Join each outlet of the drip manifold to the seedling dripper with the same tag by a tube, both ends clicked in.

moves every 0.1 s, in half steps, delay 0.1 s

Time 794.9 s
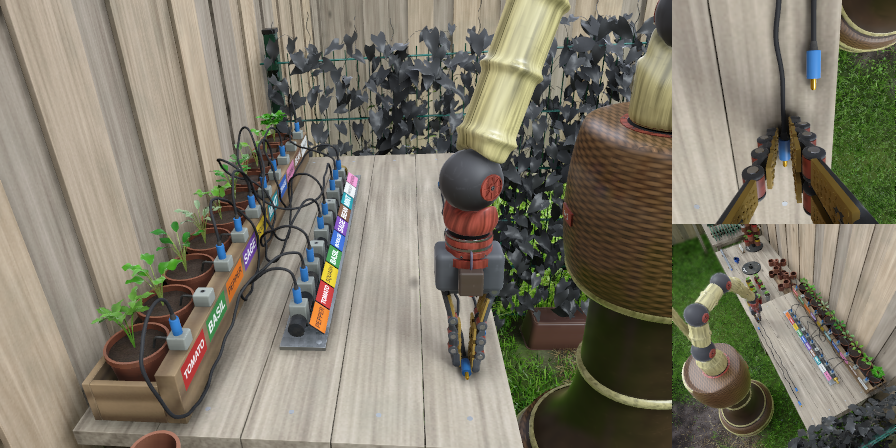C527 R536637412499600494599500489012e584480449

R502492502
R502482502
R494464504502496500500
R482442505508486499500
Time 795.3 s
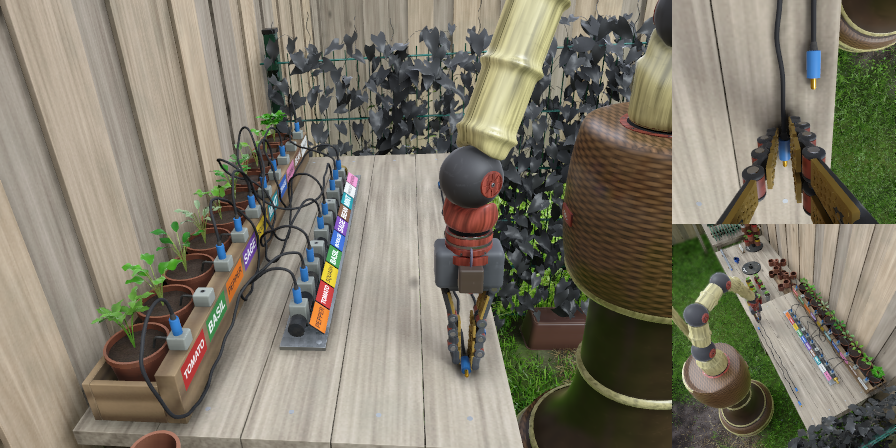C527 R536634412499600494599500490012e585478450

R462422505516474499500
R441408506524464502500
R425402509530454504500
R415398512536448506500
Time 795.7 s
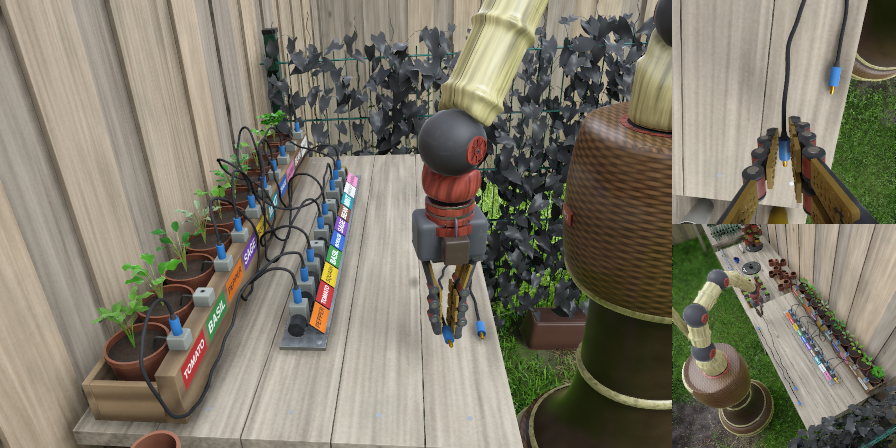C527 R525616414498600509599500514012e585472450

R411398514537444511500
R411398514535444514500
R409400514535444518500
R403406513533446520500
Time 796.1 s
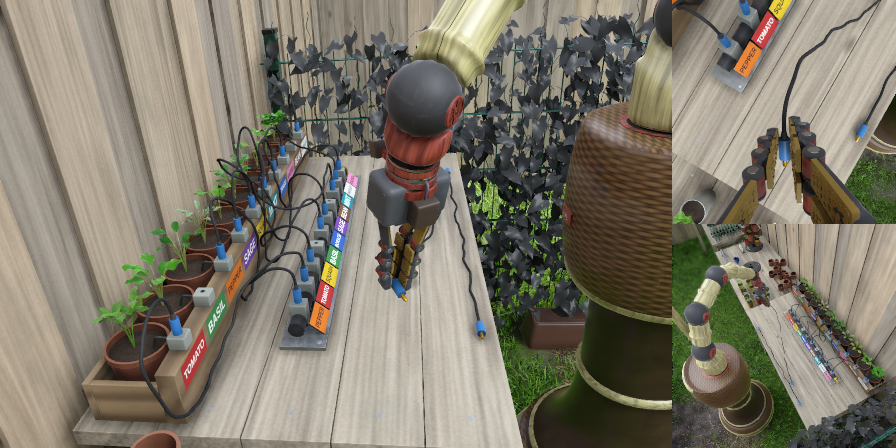C527 R506596416482594529585500552012e586468447

R395422513532450526500
R385442514534454532500
R379460514537462539500
R371472515539472545500
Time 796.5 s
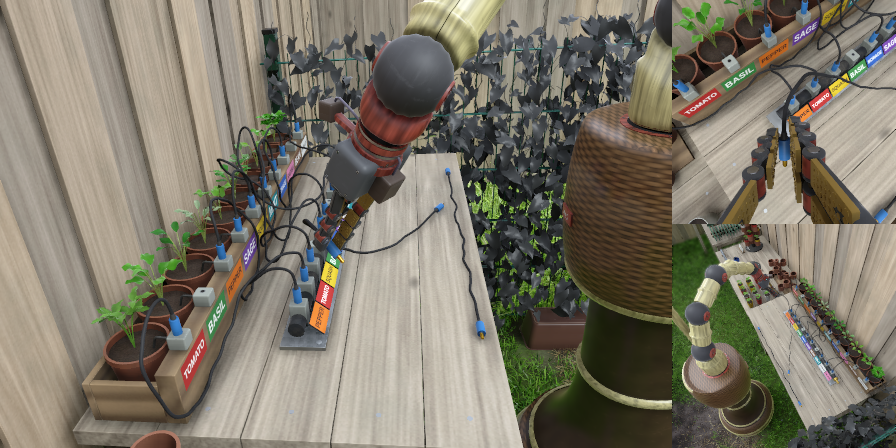C527 R482584419454579540565499576012e584471444

R377486518539478551500
R390502523538480555500
R416520526536480557500
R444542530534482556500
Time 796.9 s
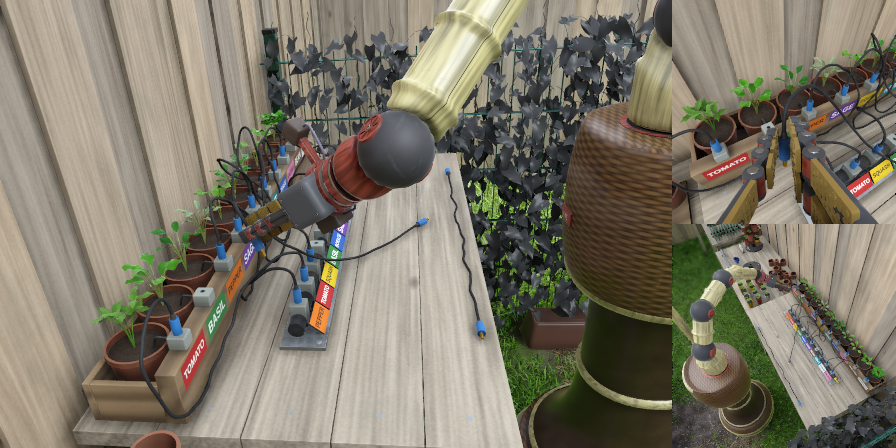C527 R458584423425545549554498584012e577489440

R464556530531482552500
R472562526525484546500
R467552520518488533500
R455534515511492521500
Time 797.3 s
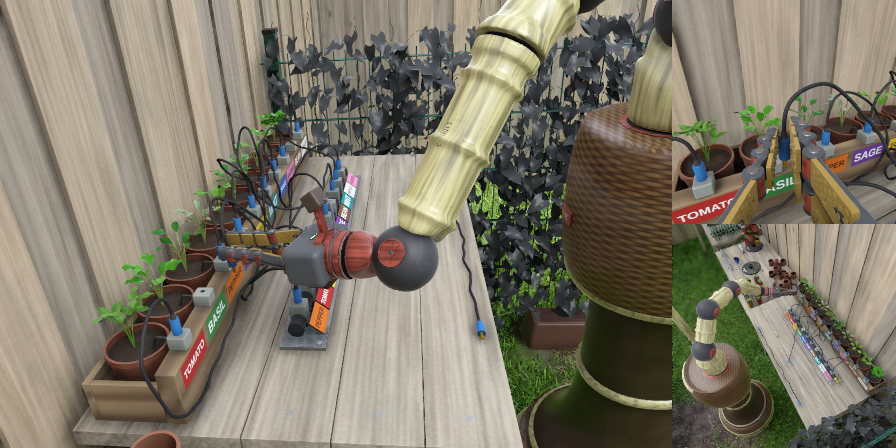C527 R450597428412510546546498589012e571513439

R447516508503496510500
R452506505
R466500504
R480498503
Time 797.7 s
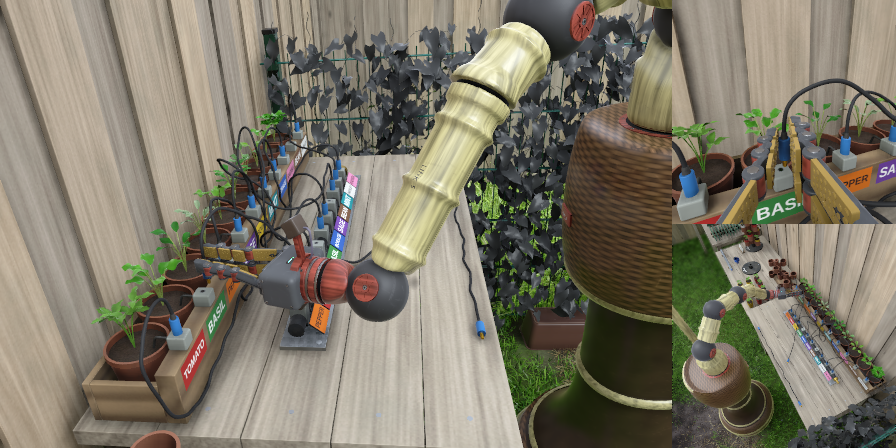C527 R440599429411505545545498589012e566523440

R490496501
hold
hold
hold
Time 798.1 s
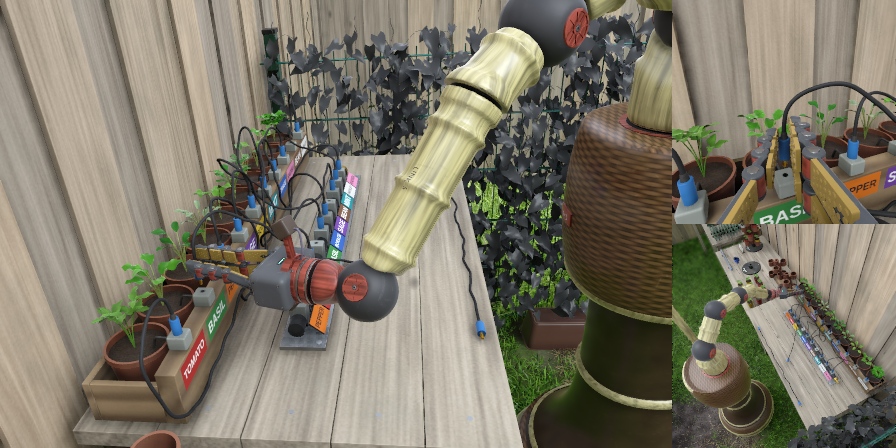C527 R438600429411505545545498589012e565524440

hold
hold
R504494502
hold
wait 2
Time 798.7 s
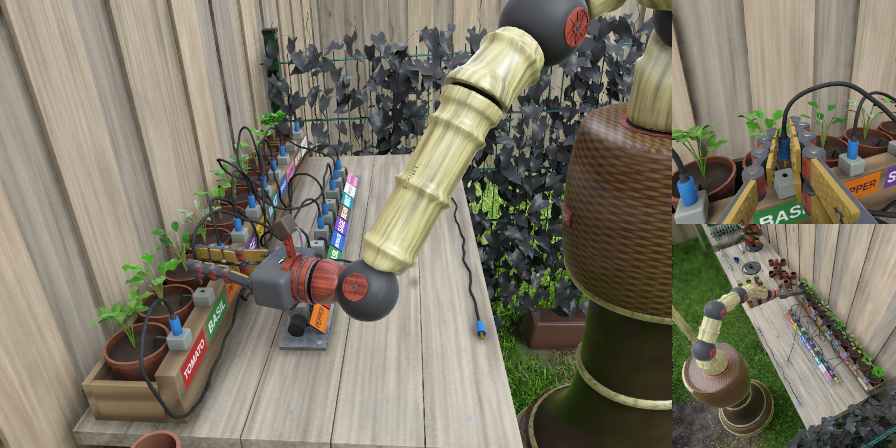C527 R439599429411505545545498589012e565523440

R504500502
R504506502
R504510502
R504512502
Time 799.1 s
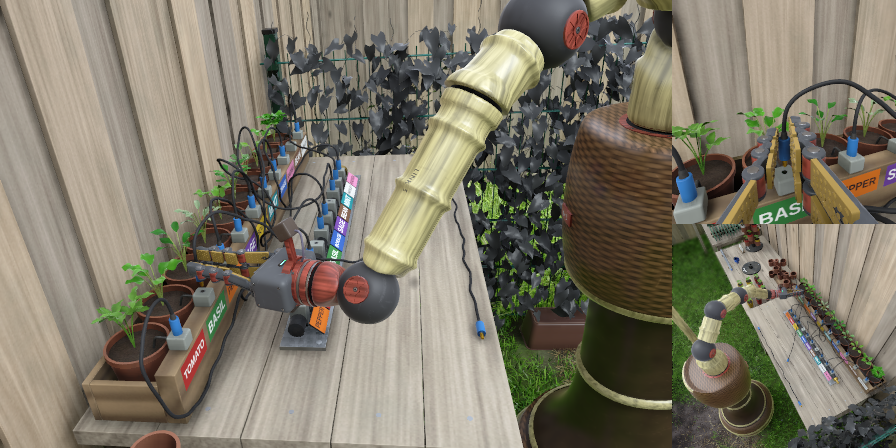C527 R439601429411505545545498589012e565525440

R504514502
R504516502
R504512502500500498500
R504514504
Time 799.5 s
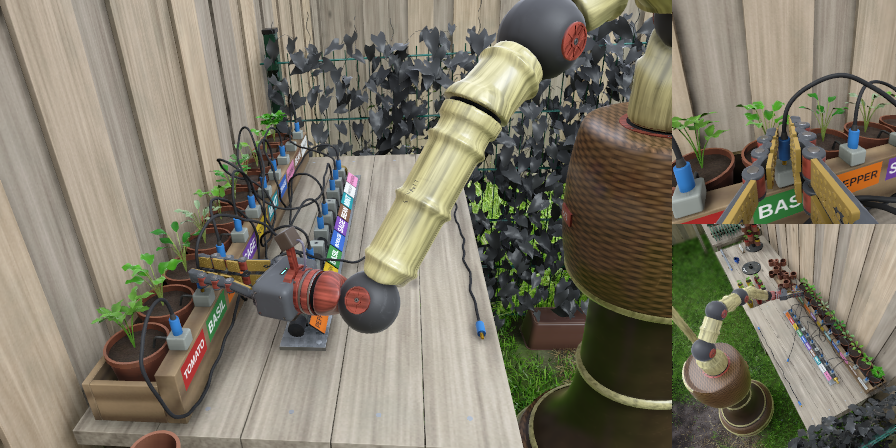C527 R439604429411505545545499589012e565528440

hold
hold
hold
R506516504498500496500
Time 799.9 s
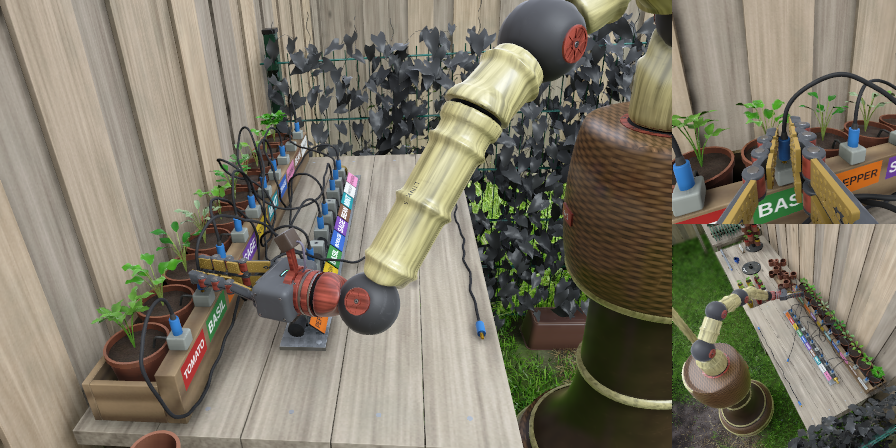C527 R439604429411505545545498589012e565529439

R506520506498500494500
R508530507499500492500
R507538509
R509544509499500490500
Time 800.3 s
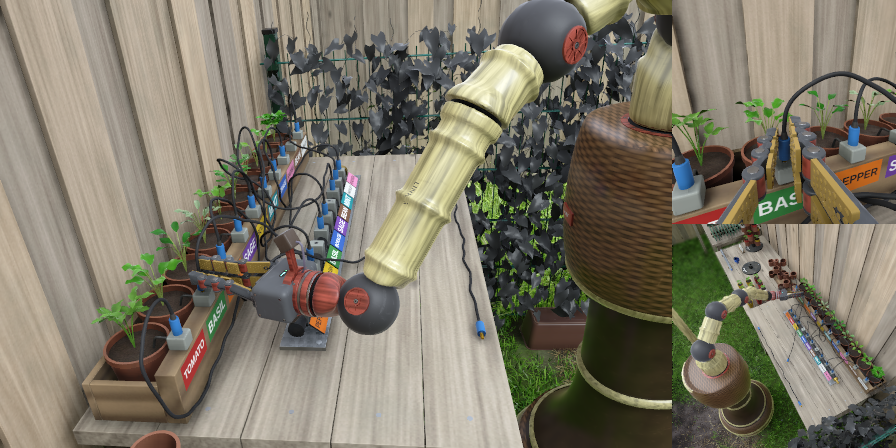C527 R439605429411505545545499589012e564530439

R509546509
R509546509497498488500
hold
hold
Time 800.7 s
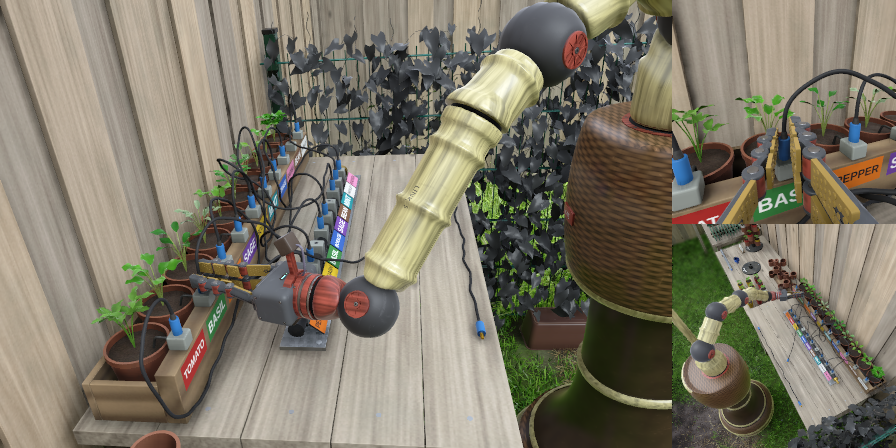C527 R439606429411506545545499589012e564530439

R511534509499500492500
R508518507498500496500
R506500502500500498500
R504492502500500500500
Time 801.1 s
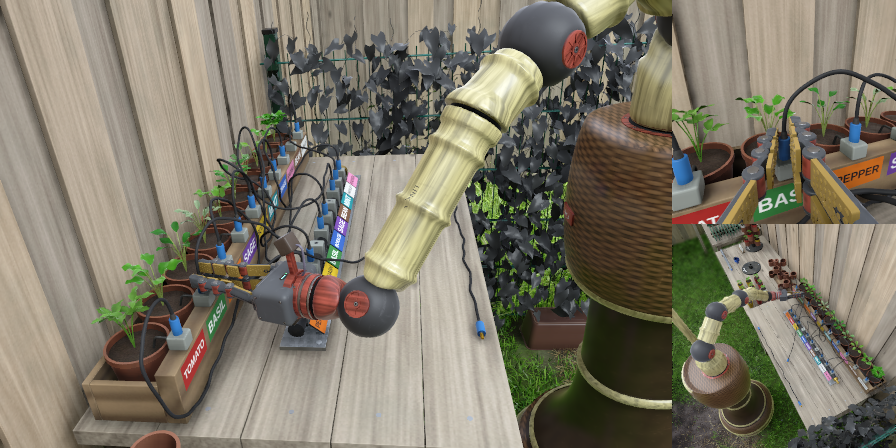C527 R439606429411506545545498589012e564530439

R504488502
hold
R506492502
hold
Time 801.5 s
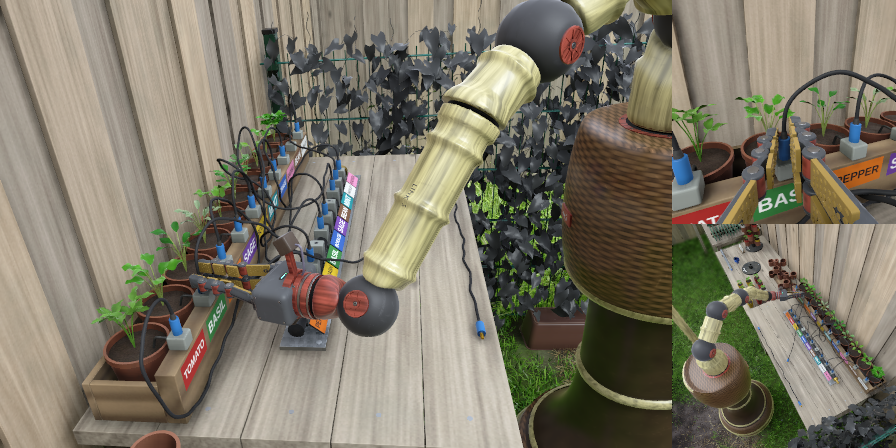C527 R439606429411506545545498589012e565528439

hold
R504492502500500500510
hold
hold
hold
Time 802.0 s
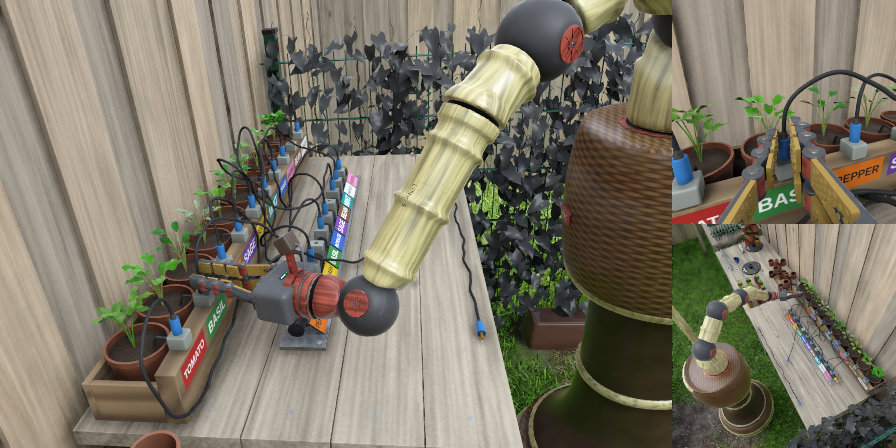C527 R439605429411506545545499589016e565528440

hold
hold
R506498500
R512492497
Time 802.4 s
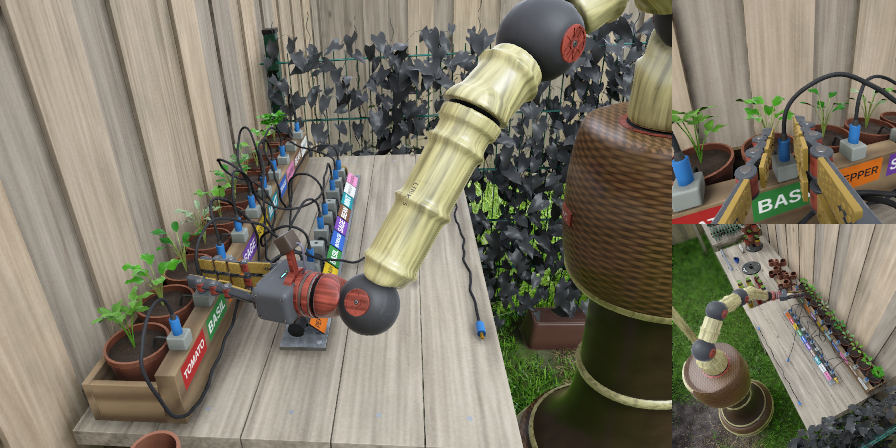C527 R439606429411506545545498589022e565528439

R527482492
R541468485
R555458486496506496500
R566452496491516485500
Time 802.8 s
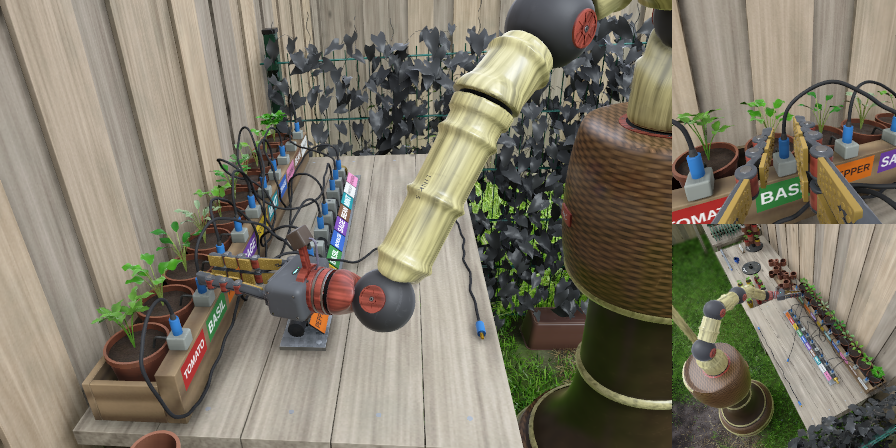C527 R447601426411507546546498589022e569520437

R573454515484528475500
R575462541475542462500e520416499
R574474561463552455500
R573480573451560453500
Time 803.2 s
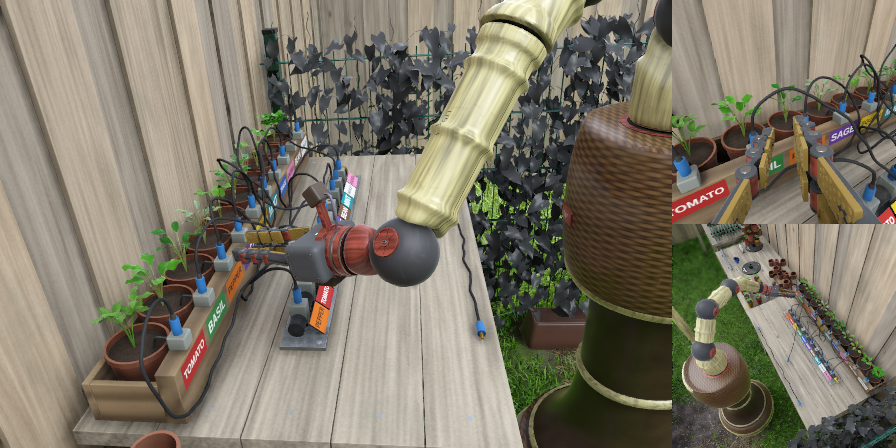C527 R462594433431536563567500574022e574500438

R575486577445564454500
R575484577439564460500
R575484573436564468500
R575482573434566473500
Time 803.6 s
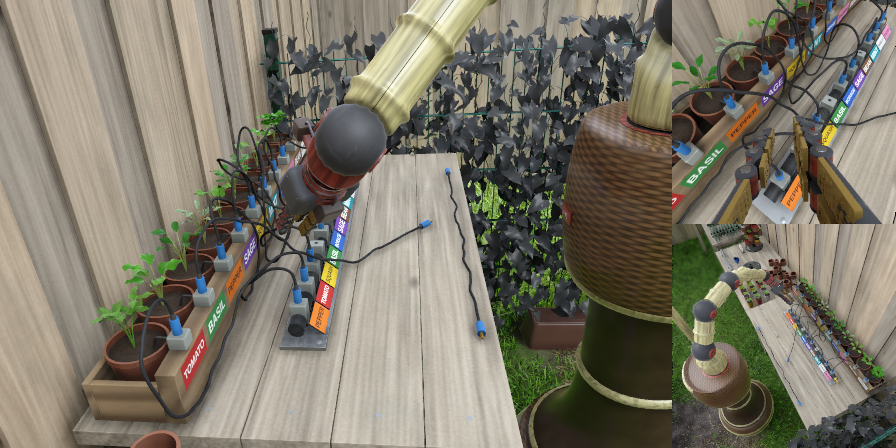C527 R477592449474576559592501538022e572481451

R571486571439570484500
R563494570450576493500
R560504568464582498500
R554510566476590500500
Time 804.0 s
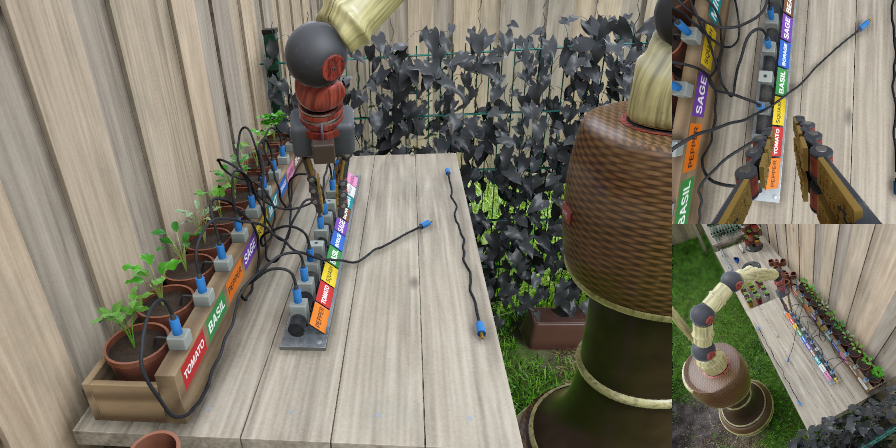C527 R491591463504595532599501486022e573470469

R552514564486594503500
R550516564492596503500
R550516564494594506500
R548514565494594506500
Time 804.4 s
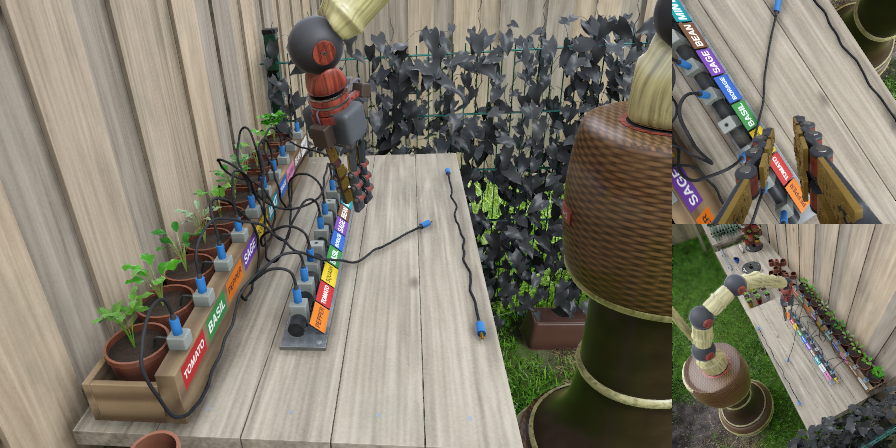C527 R501595476517597517568501426022e574467480

R550516566496594506500
R548516563497594508500e519494551
R548518563499592508500e525492550
R548516563499592508500e527490548
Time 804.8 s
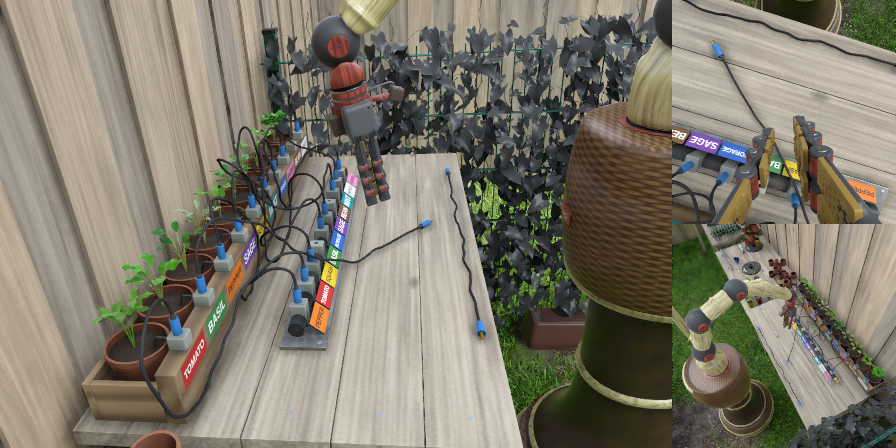C527 R511600489518598501506500400022e579464491

R546514563501594510500e531488544
R548516563503594508500
R548518563506592506500
R546516563506592506500
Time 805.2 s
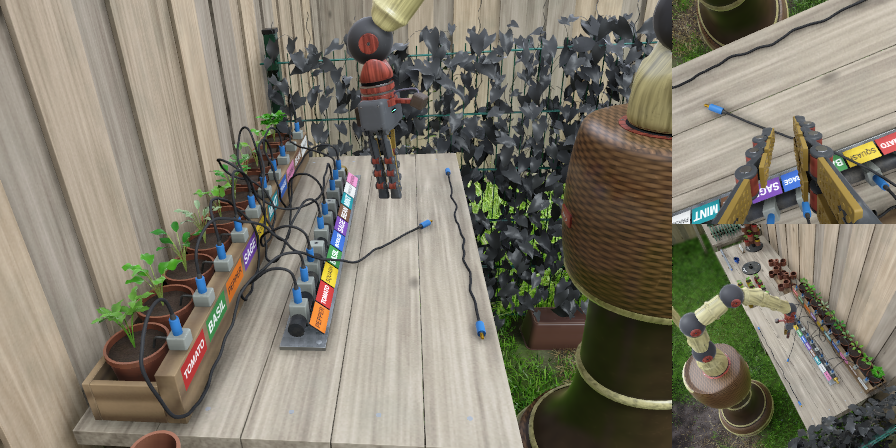C527 R520604502509599493441500419022e587460500

R544520559508594507500
R540522555508594505500
R539528549508592503500
R535532544510592501500
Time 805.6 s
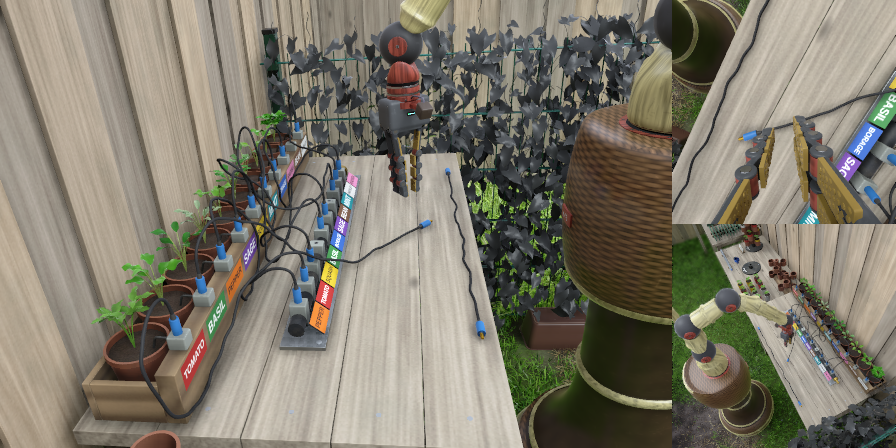C527 R529609514501600495403500474022e592459505

R533534540510594501500
R531534538510594499500
R531534538510592497500
R530536536510588497500
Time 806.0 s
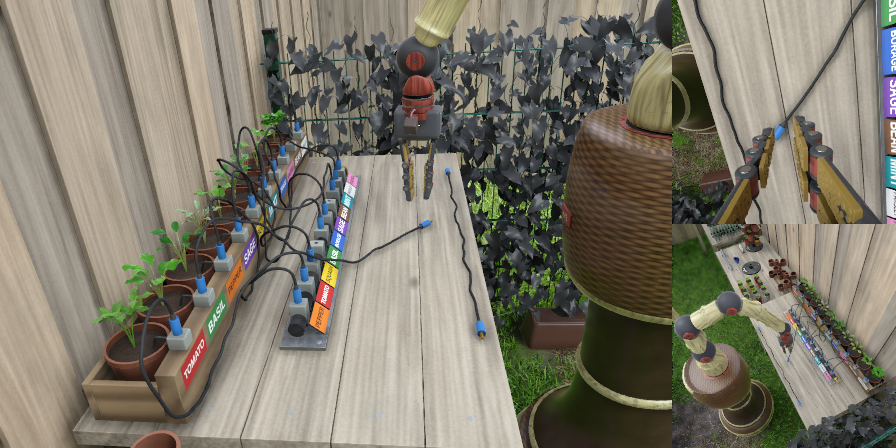C527 R535617522501600501409500541022e591462508

R528534532508578497500
R522530524506562496500
R515522517504542496500
R509516509502522498500
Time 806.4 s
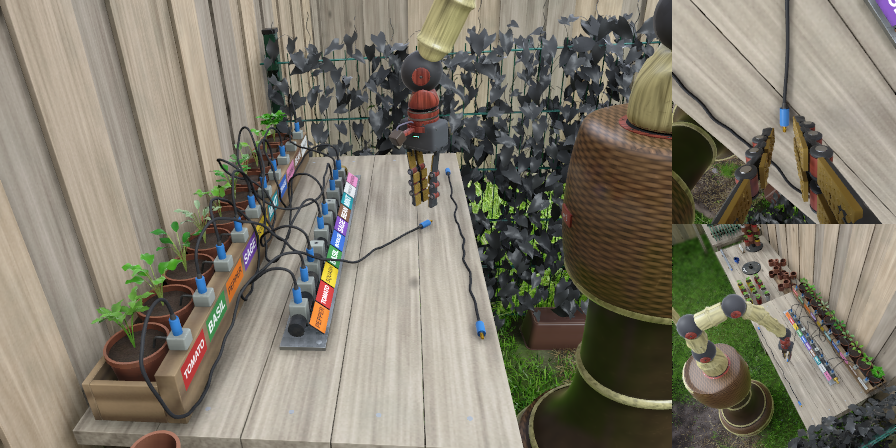C527 R539624527505600504437500577022e588466510

R506508502500508500500
hold
hold
hold
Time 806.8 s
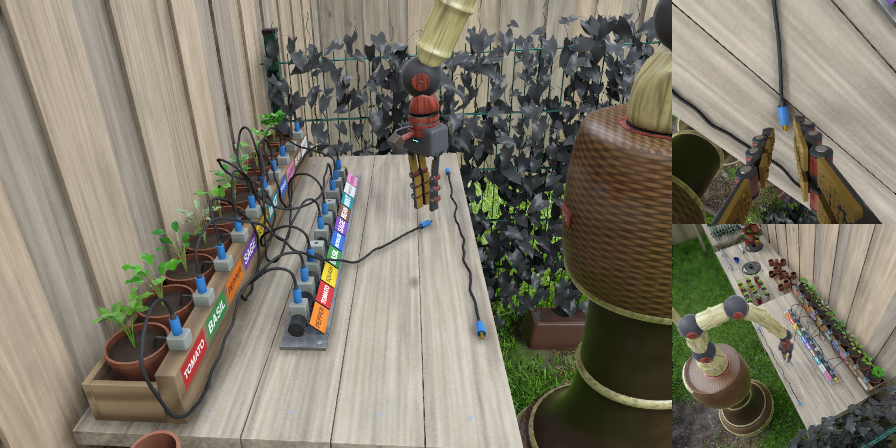C527 R540626528505600504440500580022e588467511

hold
R500498500
hold
R502498500
R502498500
hold
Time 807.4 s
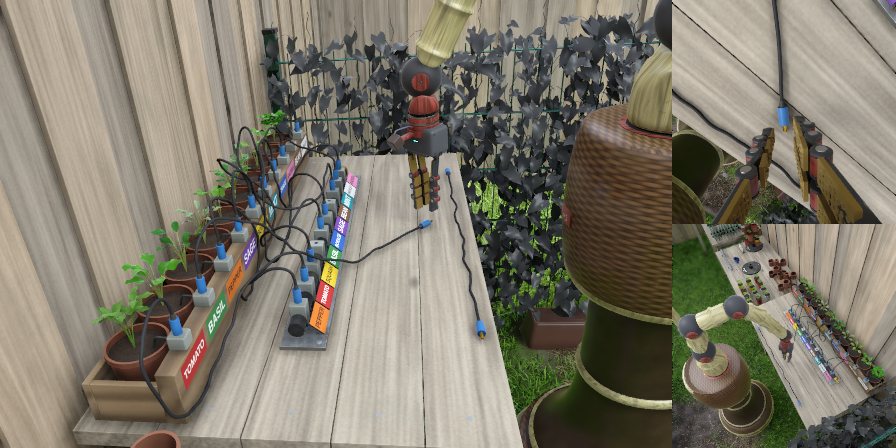C527 R540626528505600504439500580022e588467511

hold
R498504496
R493512491500496500500
R485522487500494500500
R481530485500492500500
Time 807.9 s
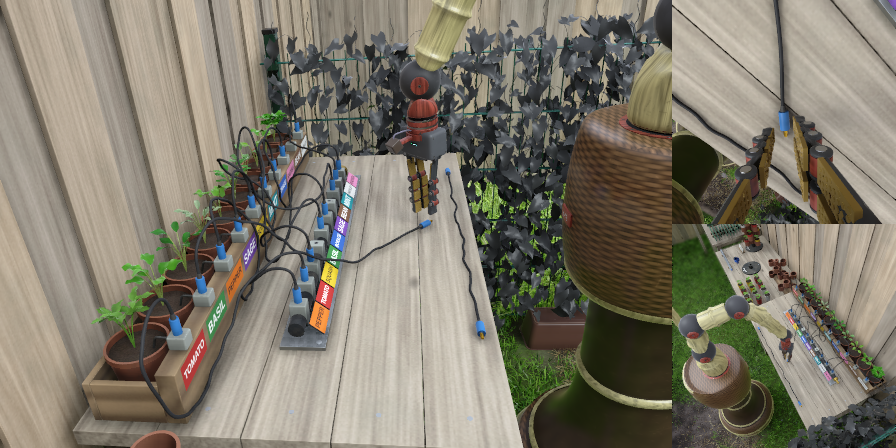C527 R538629526505600504438500578022e585470510

R485530487500494500500
R491528489
R496520496500498502500
R500514498
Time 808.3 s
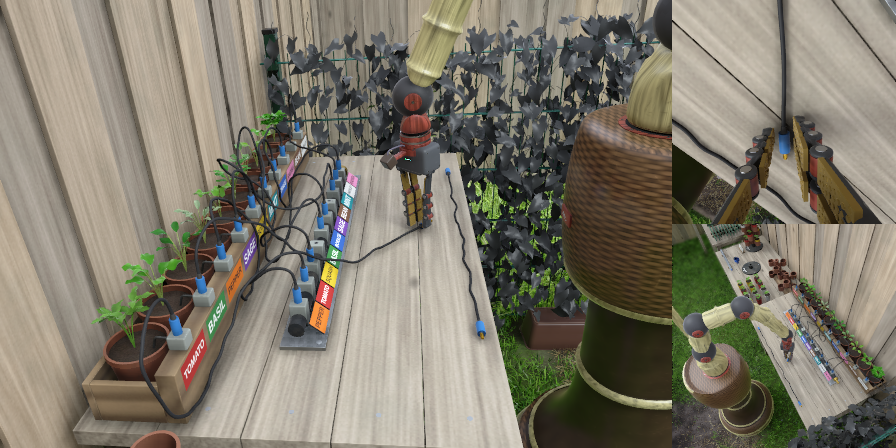C527 R535635524506600504435500576022e581475510

R502508500
R502504500
hold
hold
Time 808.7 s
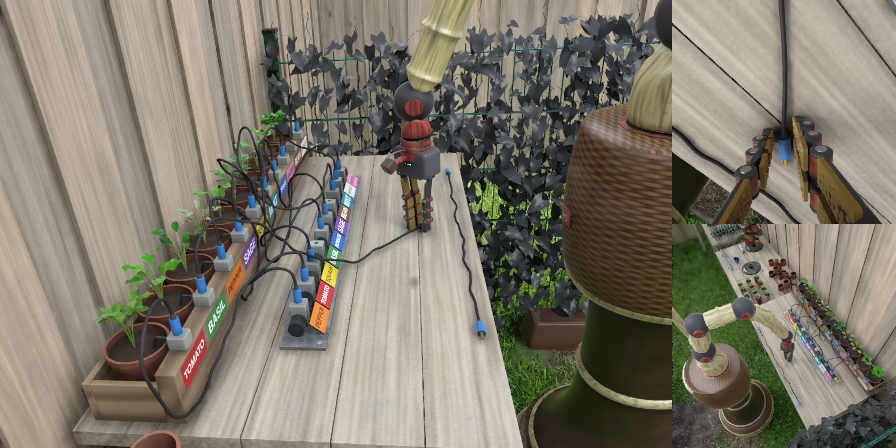C527 R535637524505600504435500576022e580476510

R502500500500500500478
hold
hold
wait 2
R502498500
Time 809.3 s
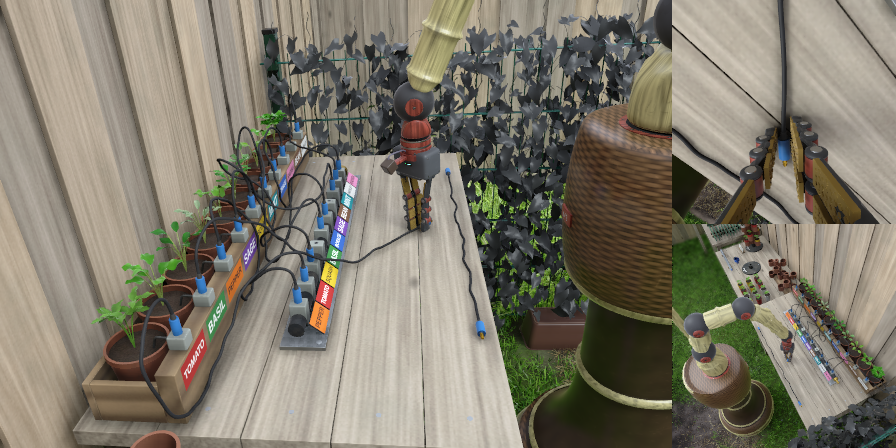C527 R535637524505600504435500576013e580476510

hold
hold
hold
hold
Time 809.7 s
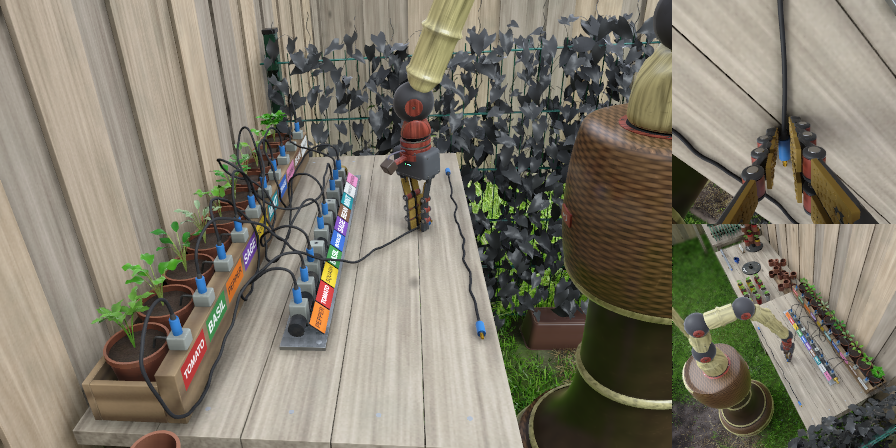C527 R535637524505600504435500576012e580476510

R502492500
R502484500
R496468498496502506500
R491454491489504513500
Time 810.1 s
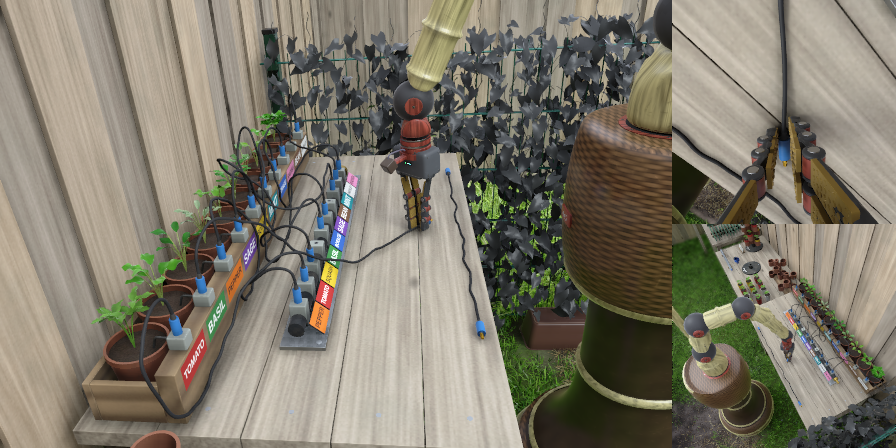C527 R534635523505600504435500576012e582473510

R481446487480504523500
R473448482474506530500
R467450482469508536500
R465454482469508540500
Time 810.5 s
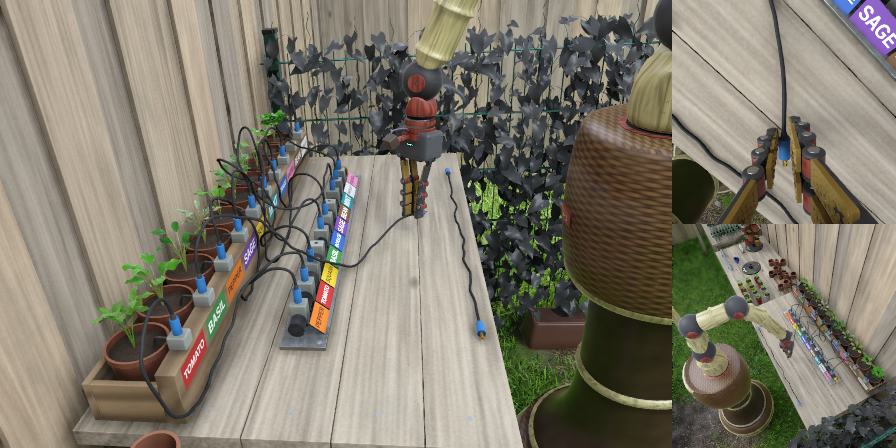C527 R530625520487599490438500579012e593467512

R463456479469508544500
R462458475467508544500
R460462473467508546500
R458466475469508546500e534544504
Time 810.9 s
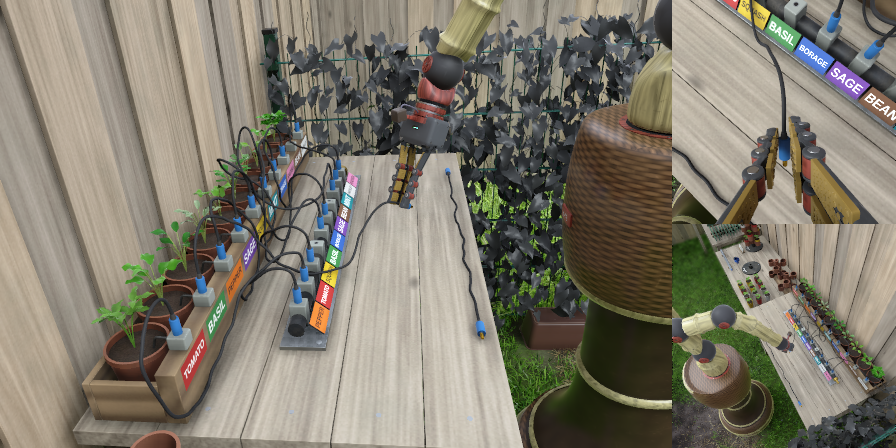C527 R522616515458586470443500582012e610475511

R458472473471510548500e497534518
R450480471468510554500e462540529
R444490466464512560500
R442496468466512558500
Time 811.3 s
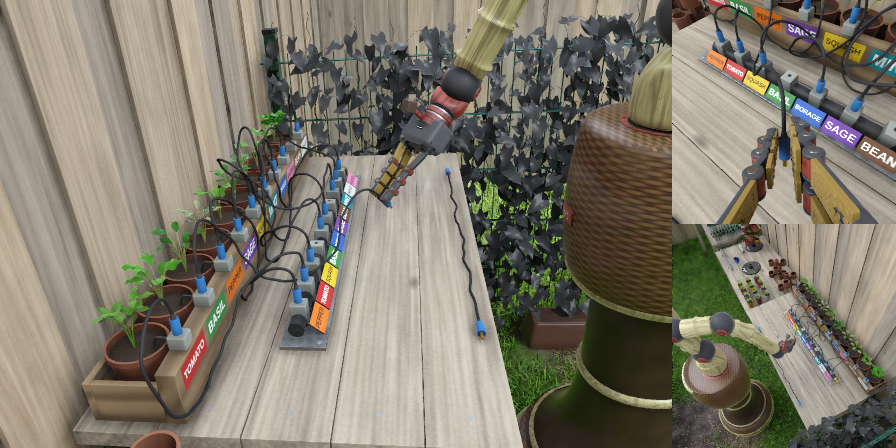C527 R512612509430558458448499585012e605484516

R448500470472510554500
R450504469477510549500
R444508464479510541500
R438508464484508533500e412586496
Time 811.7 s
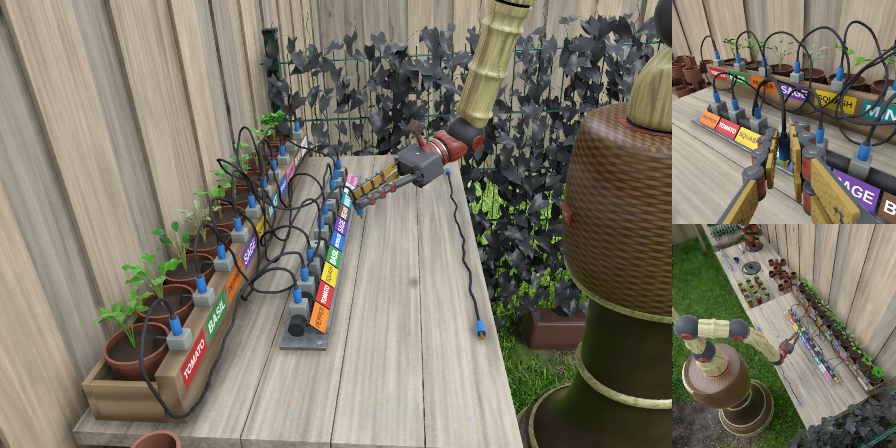C527 R499612503413520456455499589012e593503518

R438508464491504521500e406558494
R438508466495502512500e421536487
R448506470
R462500475
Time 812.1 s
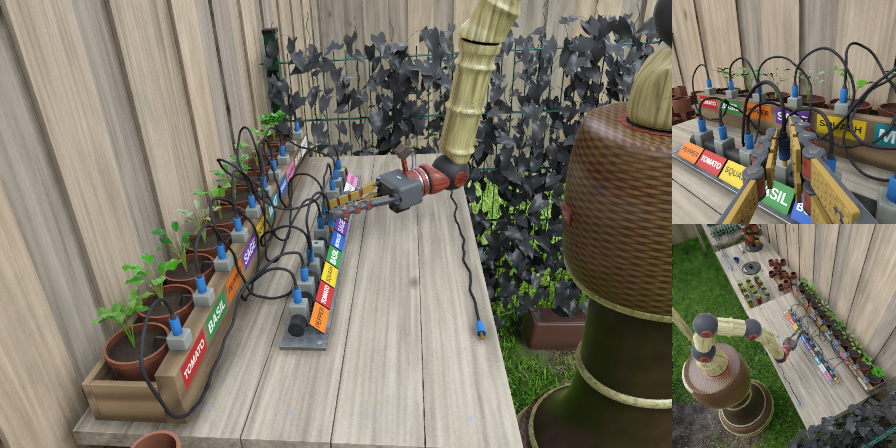C527 R486614496410505458457498590012e578511516

R475496484
R487498491
hold
hold
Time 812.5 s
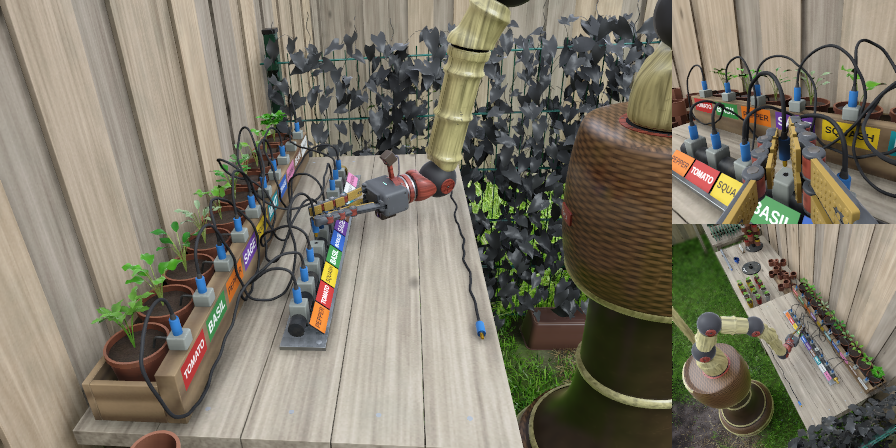C527 R481615493410505457457498590012e576512514

hold
hold
hold
hold
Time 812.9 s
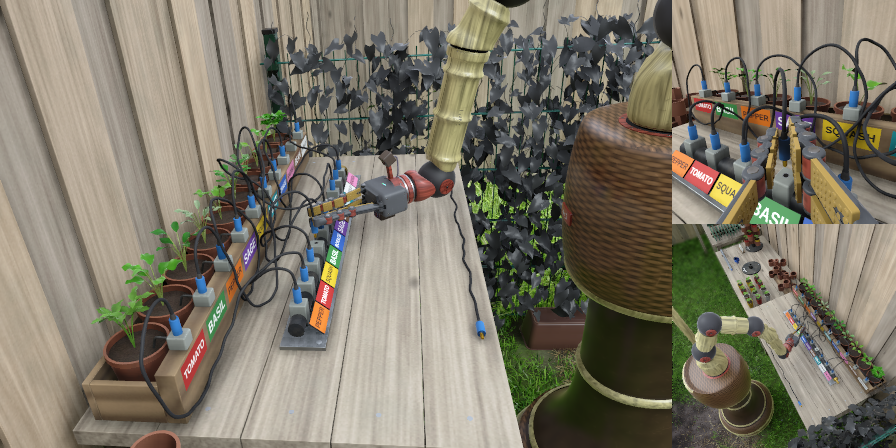C527 R480615493410505457457498590012e576512514

hold
hold
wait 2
R502504502
R502510502
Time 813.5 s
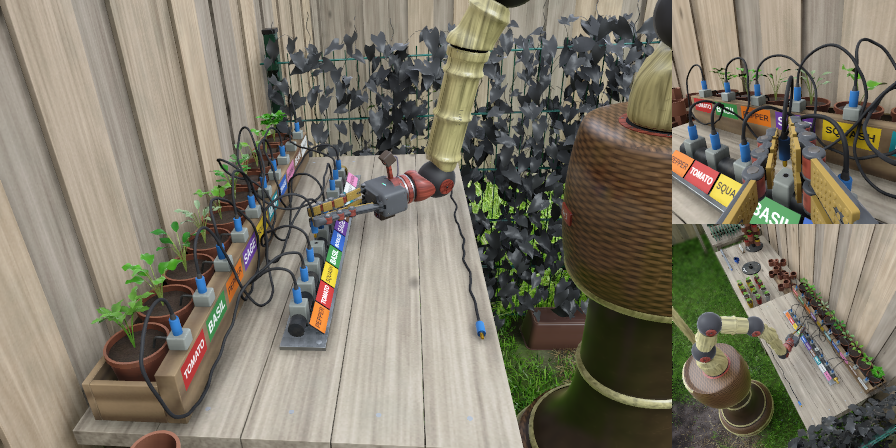C527 R480615493410505457457498590012e576513514

R504518500
R504522500
R504520500500500498500
R504516498
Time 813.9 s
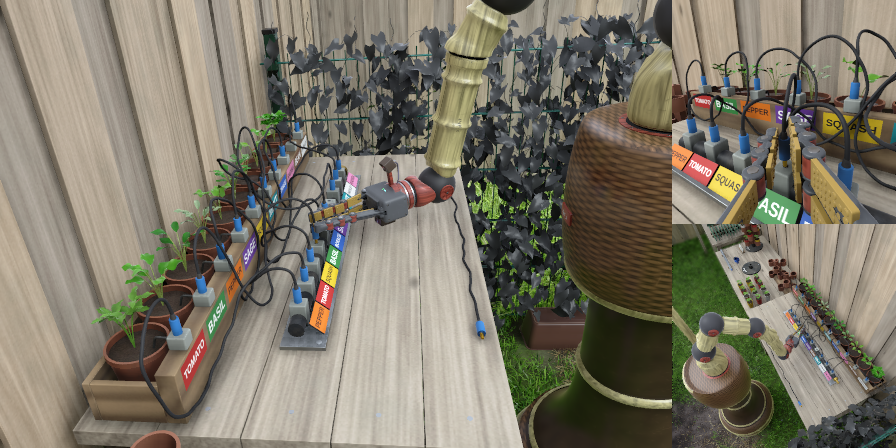C527 R480619493410505457457498590012e575517514

R506514498
hold
hold
hold
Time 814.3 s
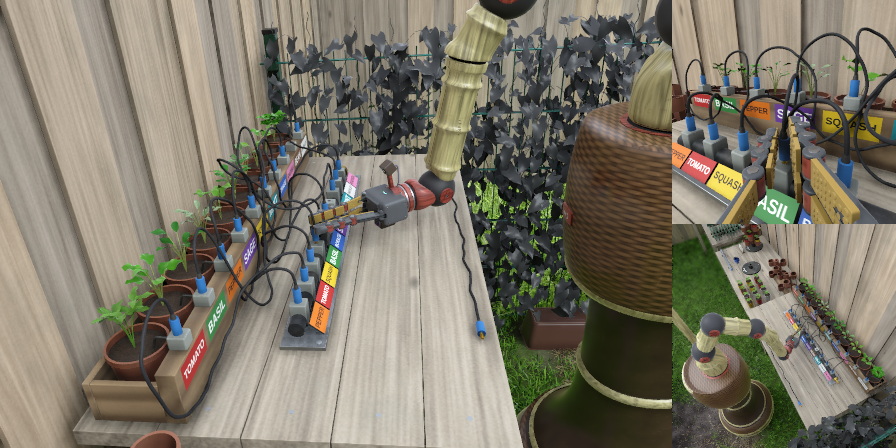C527 R480620493410505457457498590012e574517514

R506518498500500494500
R508526499503500492500
R510534497
R510542497503500490500
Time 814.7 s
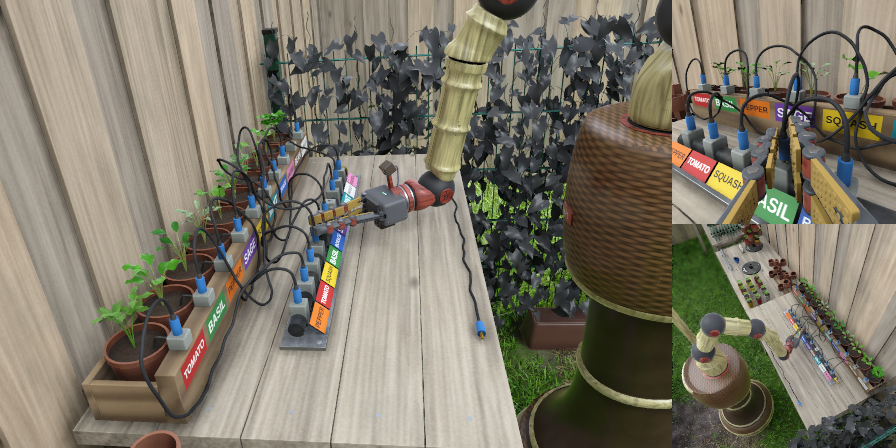C527 R480620493410505457457498590012e574519514

R510542497
hold
hold
R512528497
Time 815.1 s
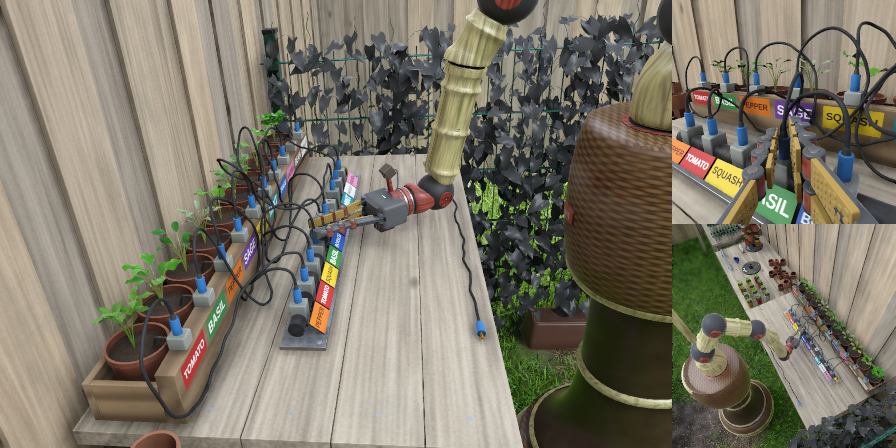C527 R480622493410504457457498590012e573520515

R510514499502502494500
R506502500500502498500
R504494500500500498500
R502490500500500500500
